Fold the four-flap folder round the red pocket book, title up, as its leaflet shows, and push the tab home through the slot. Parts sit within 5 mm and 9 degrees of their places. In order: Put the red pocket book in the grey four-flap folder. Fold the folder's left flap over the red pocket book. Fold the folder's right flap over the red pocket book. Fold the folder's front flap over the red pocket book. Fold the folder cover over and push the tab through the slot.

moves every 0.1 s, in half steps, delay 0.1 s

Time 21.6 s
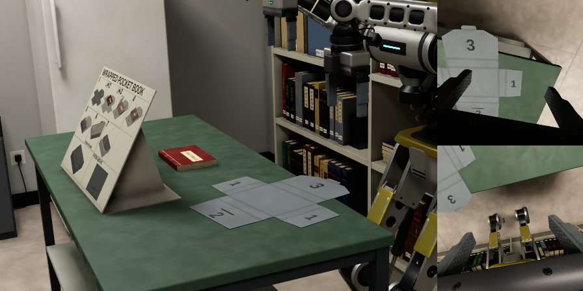C516 R542571707500600500464501593110e548533777 L568593617500600500536500407110e636550597

hold
B505500504
B515500512
B525500519
B526500518
B515500510
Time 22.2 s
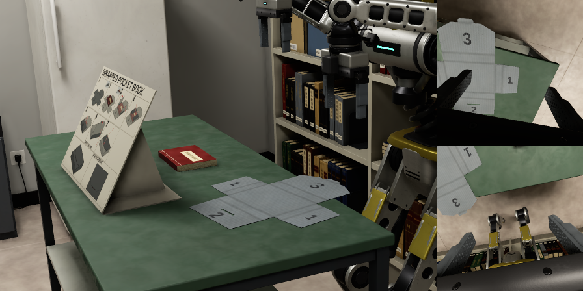C516 R536571700500600500461501592110e541533772 L565593611500600500539500408110e635550595

hold
B499501501
B501500501
B503500502
B504500503
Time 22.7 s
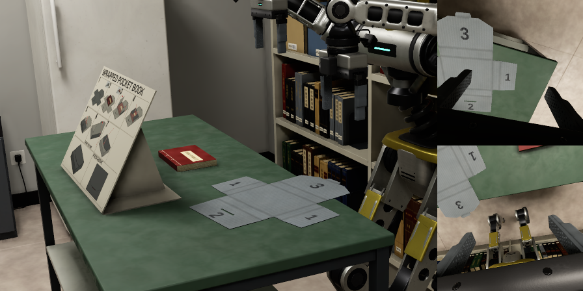C516 R534571698500600500460500591110e537533768 L564593609500600500541500409110e634550594

B505500504
B506500505
B507500505
B508500505
B508500506
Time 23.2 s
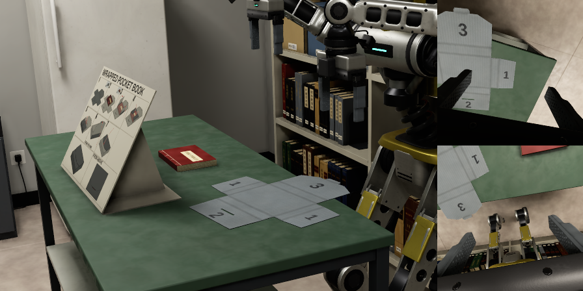C516 R531571695500600500458501591110e533533765 L563593607500600500542500409110e633550592

B509500507
B509500507
B510500507
B510500507
B510500508
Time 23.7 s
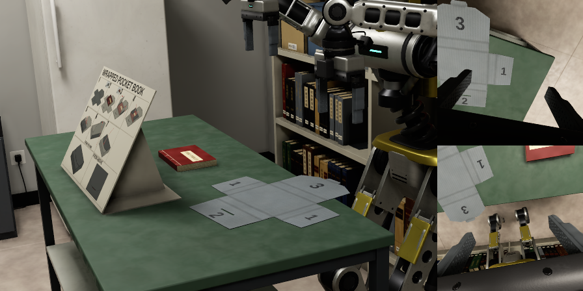C516 R527571691500600500456501590110e528533761 L561593603500600500544500410110e632550591

B510500508
B511500508
B511500508
B511500509
B511500509
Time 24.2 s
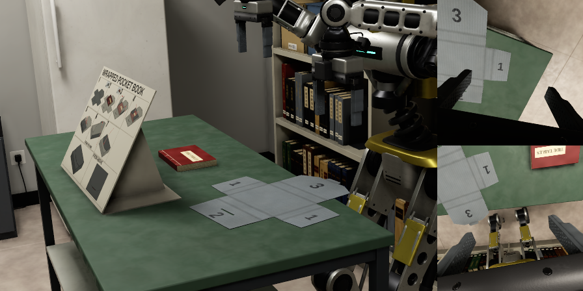C516 R523571685500600500453501588110e521533756 L560593599500600500547500412110e630550588

B511500508
B511501507
B510501507
B510500508
B509500507
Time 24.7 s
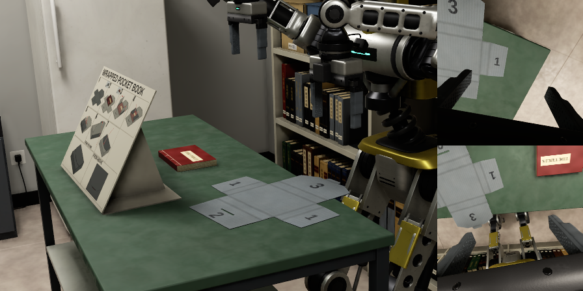C516 R519571680500600500451501587110e515533750 L558593595500600500549500413110e629550586

B509500506
B508500506
B507500506
B506500505
B506500504
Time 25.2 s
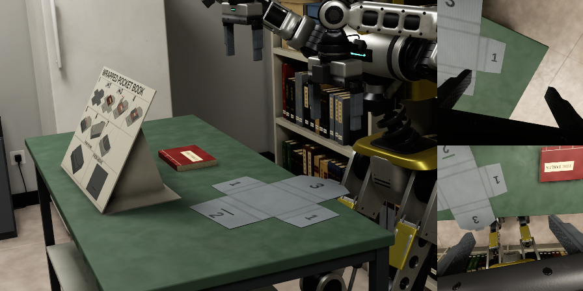C516 R516571675500600500449501586110e510533745 L557593591500600500552500414110e628550584

B505500504
B504500503
B503500502
B502500502
hold
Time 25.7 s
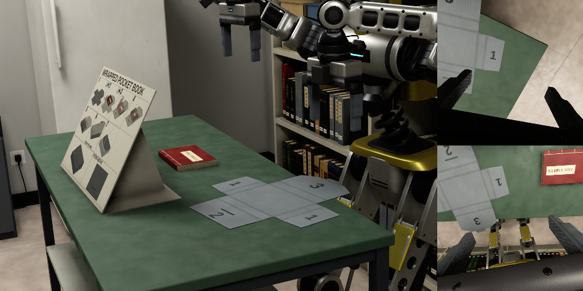C516 R515571673500600500448501585110e508533743 L557593589500600500553500415110e628550583

hold
hold
hold
hold
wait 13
R490512514496500502500 L484506524500502504500
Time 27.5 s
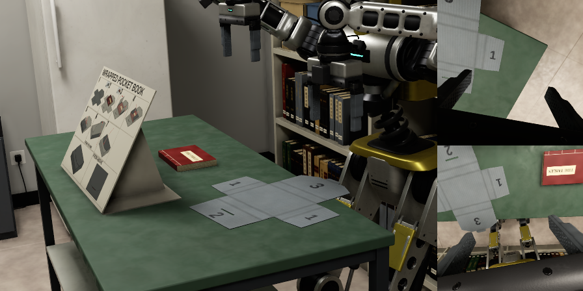C516 R515571672500600500447501585110e508533742 L557593589500600500553500415110e628550583

R478524530492502504460 L465512550502504508460
R465534546490502504500 L451516571502506510460
R461538551488502504500 L443520581504506512460
R461542553488502506500 L439522587504506514489e450486511
R461542555488502506500 L439522589504506514500
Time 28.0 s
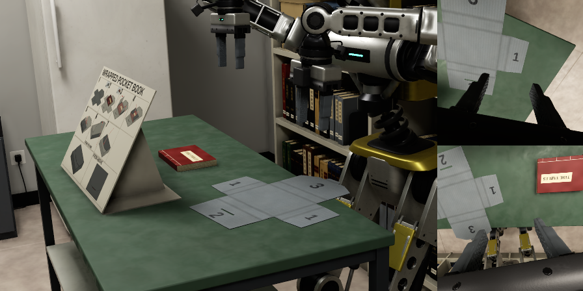C516 R507578682497600491449506586070e504539755 L546597605492600502549506413060e621549583

R459542555488502506500 L439520589504506514500
R459542553488502506500e509540580 L439522587504506514500
R461542553488502506500 L439522587504506514500
R461540553488502506500 L439520587504506514500e436492527
R459540555486504506500 L439520587504506514500
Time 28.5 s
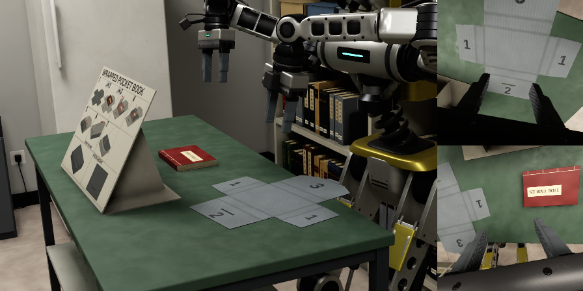C516 R497590697491598480450513585070e505550776 L529603628480598506543514411060e604547588

R459540555486504506500 L439520587504506514500
R459542555488502506500 L439520587504506516500
R459540553488502506500 L439520587502506516500
R461540553488502506500 L439520587502506514500e435502549
R461540555488502506500 L439520587504506514500e437504553
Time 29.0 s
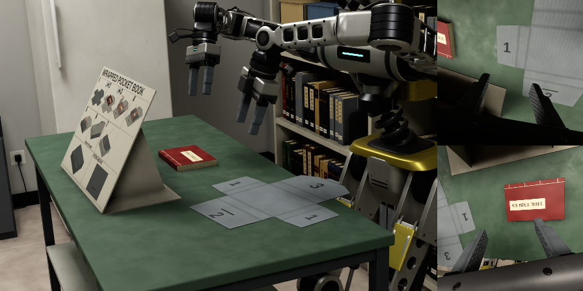C516 R486600711485594468451521585070e513564795 L513608652468594509536521409060e586547598

R459540555488502506500 L439520585504506514500e441510555
R459542553488504506500 L439520585504506516500e443514557
R459540553488504506500 L439520585504506516500e445518561
R461542553488502506500 L439522585504506514500e447520567
R463548549488502506500 L439524585502506514500
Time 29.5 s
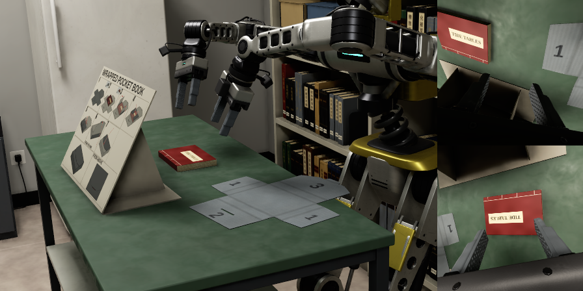C516 R475611726480588458451528583070e525573807 L497614675457589515527528408060e570550613

R469556540490502506500 L443530581502506514500
R484568520494502504500 L453550569502504510500
R496572500 L463570555502502506500
R502562488 L477570536
R504546488 L488558518
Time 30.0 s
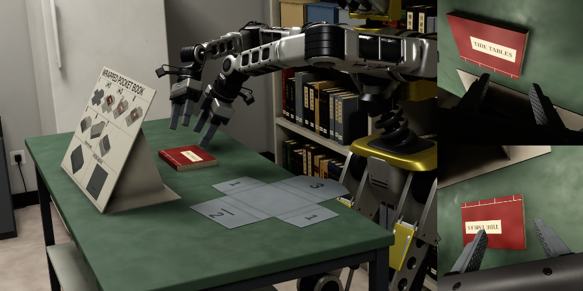C516 R470626732476585453451532581070e531577811 L485625693451585518521532408060e558559631

R504524492 L496534504
R500508498
L500500498
R500500500
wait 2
R502518492 L496520504
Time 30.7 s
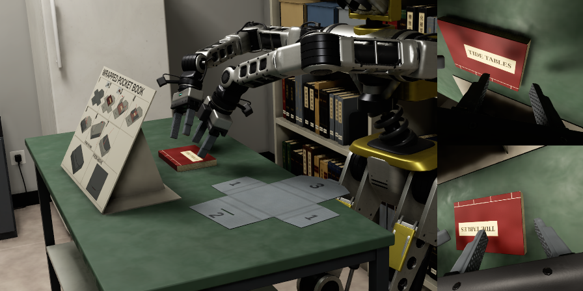C516 R470633730476585453452531582070e530576810 L484633696450585518521532408060e557564634

R504536484 L492538510
R508538478 L490542520
R508526476498500500500 L488530522498500502500
R508514480 L492518518
R504506488 L496506512
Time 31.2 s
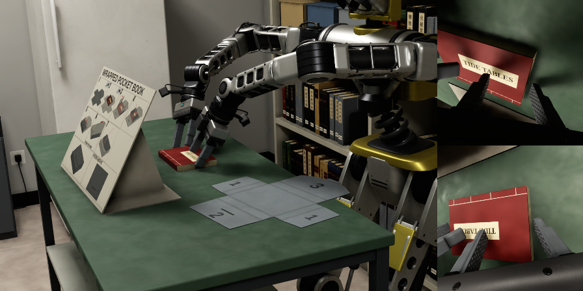C516 R472640726476585452452532581070e527576808 L481641700450585517521531407060e555569639

R504500490 L498500508
R504498492 L496498506
R504492492500498500500 L498490508
R504482494 L500480508
R504464494 L500462508
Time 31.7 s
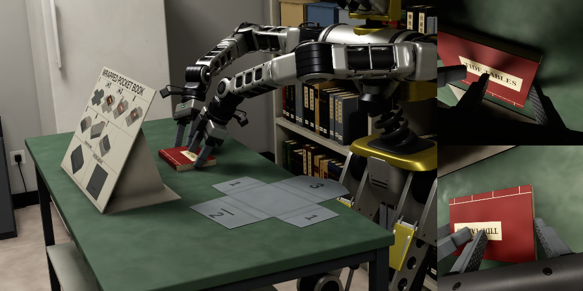C516 R472640724476585453452531582071e526576808 L481640700450585516522530407061e555570641

R504452494 L500452508
R502464494 L500464508
hold
hold
hold
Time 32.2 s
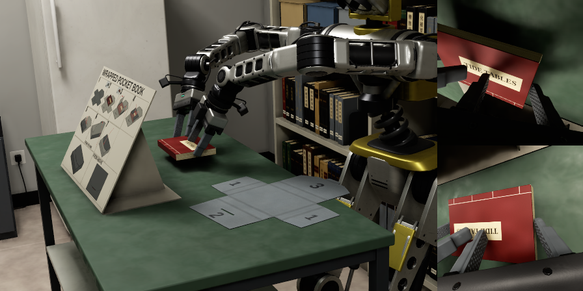C516 R472633725476585454452531582071e527576808 L481633701450585516522530407061e555566641

R512496476 L510496490
R525496458498496500500 L522496472504500500500
R537494435498494500500 L535496450504498500500
R545494421498494500500 L543494437502496502500
R549494413496494500500 L549494429502496502500
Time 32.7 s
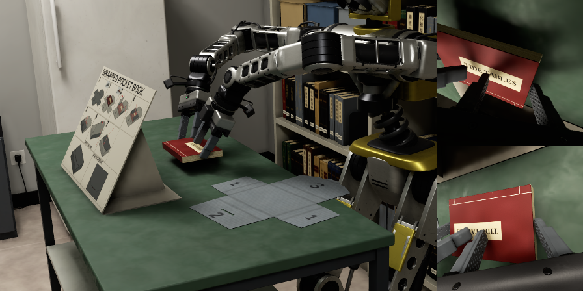C516 R477632716477585453450531581071e523575806 L486633692450585515523530408061e557563633

R549494413496492500500 L551494427502496500500
R549494413498492500500e447474443 L549494427502496500500e541474431
R551496413498492498500e447470435 L549496429502496500500e545476433
R551496413e449478429 L549498429504496500500e547484435
R551500413496492500500e451488421 L549500429
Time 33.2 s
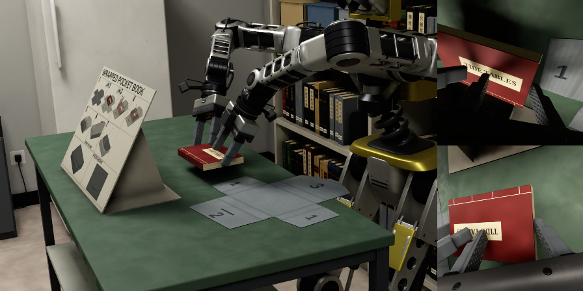C516 R489631694479585452447531579071e510571793 L500632671449585513528530409061e567556614

R551500413496492500500e455488417 L549500427502498502500
R551500413496492500500 L549502427502496502500
R551500413498492498500 L549502429502496500500
R549500413498492498500 L549500429502496500500
R551504413496492500500 L549504429502496502500
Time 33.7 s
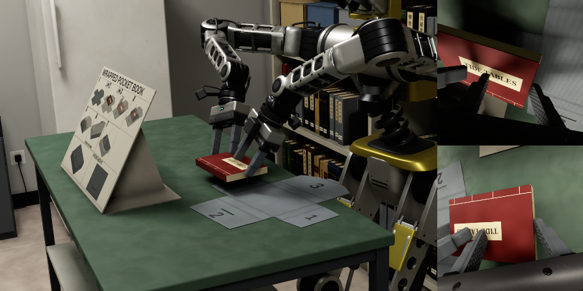C516 R502632673481586452443530576071e499568771 L513633650449585510532530410061e582554598

R551506413496494500500 L549508427502496502500e575502453
R551508413496494498500 L549510427e577502459
R551510411496492498500 L547510427502498502500e585516457
R551510413496492500500 L549510429502496502500e589532459
R551508415496492500500 L547510431502496500500e593538463
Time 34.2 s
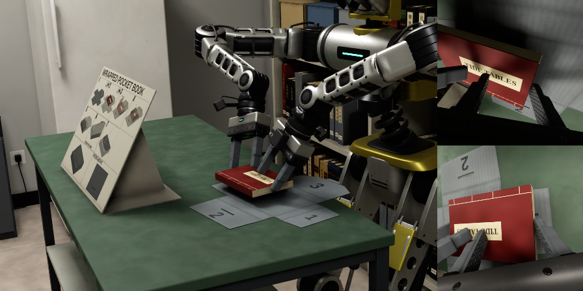C516 R514635652484585451440531573071e495569745 L526636629448585508536530412061e603556585

R543506429 L539508445502498500500e574536477
R533506446498494498500 L527508462502498502500
R518508470 L512510484502500502500
R510514486 L502514498
R504514492 L498514506
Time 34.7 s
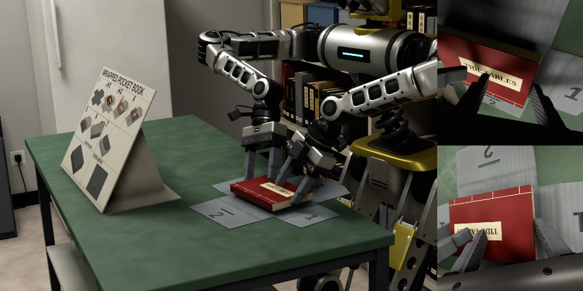C516 R521638639485586451437530572071e497572728 L534638617448585507539530413061e619563580

R504508496 L498508506
R498502504 L504502498e514514496
R494496516 L510496488502502500500e528518494
R496488526506502498500 L520488486500500492500
R504478530516502494500 L528478492498498484500
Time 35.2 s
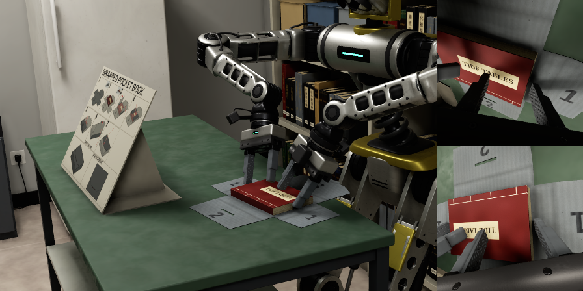C516 R521640640486585449437532571070e497573730 L535640616448585507538531413060e622566579

R509476536526504492500 L536476497496496474500
R513482542532506490460 L544482497494494468460
R515492544532506490460 L546492499494494466500
R515502544532504490460 L546502499496496466500
R513508544534504490489 L544506497496496466500
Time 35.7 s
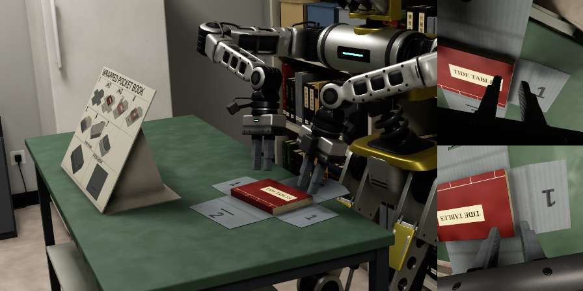C516 R524635652491596473442517580030e498566730 L546636615472596502548516414020e622561580

R513508542534504490500 L544508495494494466500
R515512542532504490500 L544512497494494468500
R513520540528504492500e506500480 L540520499494496470500
R510534524518504496500 L526534500496498482500
R504544508506502498500 L510544502
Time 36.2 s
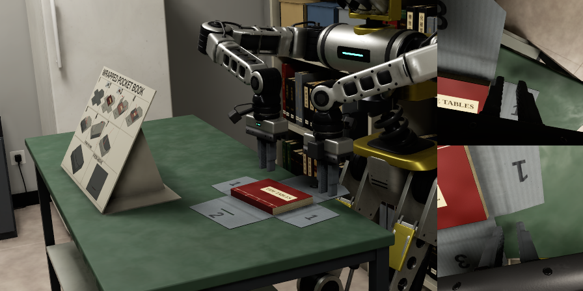C516 R527638662498600499445500584020e499565726 L557639614498600498554499416020e616558581

R502538502 L502538502
R502524500 L500522500
L498508500500500500500
L500506500
hold
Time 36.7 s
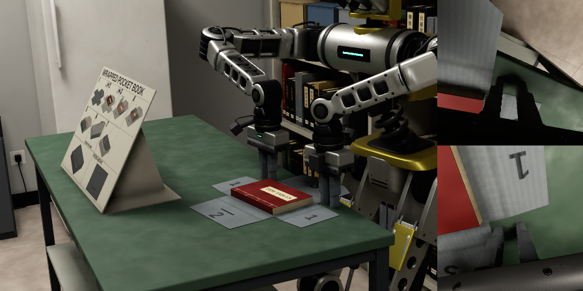C516 R528646663499600502446498584020e499569724 L558646614501600497554497416020e613561581

hold
R502502496 L498506504e490494504
R504500492 L496504510
R506500488 L494502514
R504498488 L492502514
R502494494 L494498510
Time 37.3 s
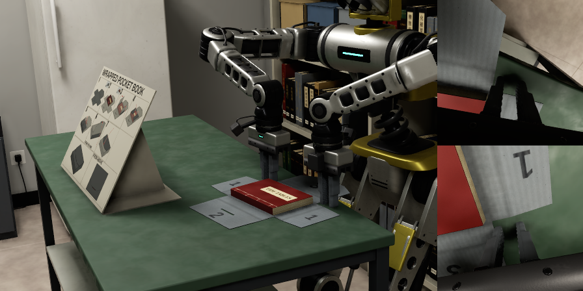C516 R528646662499600502446498584020e499569723 L558646615501600497554497416019e612560582

R500492496 L496494508
R496492494498496500500 L496494508502496502500
R488496490498490500500 L496496510502490502500
R476498486498482500500 L496498512502484502500
R466498482498476498500 L494498516502478502500
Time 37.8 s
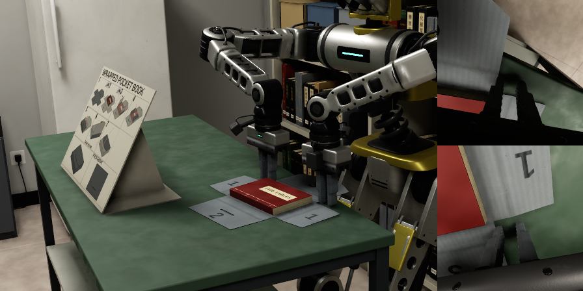C516 R527645661498600503443496582019e500569722 L557645617502600497557496418019e611560582

R454496475498470498500 L490498520502470502500
R446496471498466498500 L486498524502466502500
R444498467498462500500 L482498526502464502500
R447498463498462500500 L480498526502462502500
R454498465498466498500 L480498522502466502500
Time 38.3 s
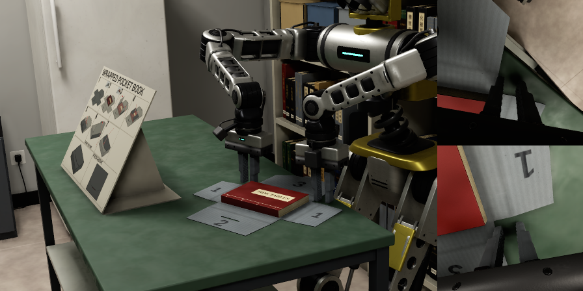C516 R514645655498600503423496564019e500570721 L555645621502600497577496436019e606560583

R464498469496472498500 L480498518502474502500
R476498476496480500500 L484498514502482502500e484494508
R484498482498486500500 L488498510502486502500
R488498492 L496498504
R488498500498496498500 L506496496
